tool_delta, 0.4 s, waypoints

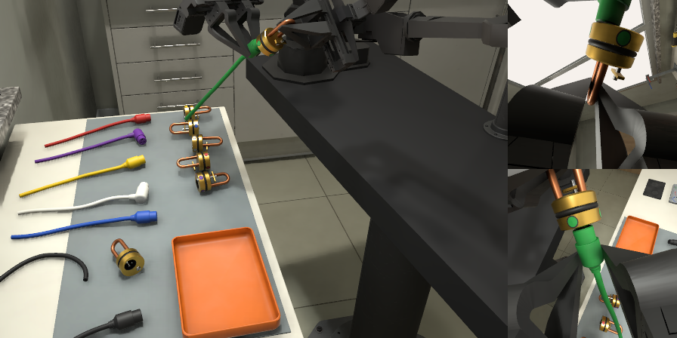R -6 284 762, 45 67 -59, -68 -16 -71, 21. L 49 229 723, -76 -20 -62, 34 69 -64, 6. Camera 566, 0 56 83, 100 -1 0

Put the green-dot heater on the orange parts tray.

R501498502502500502495 L500500500500500500495
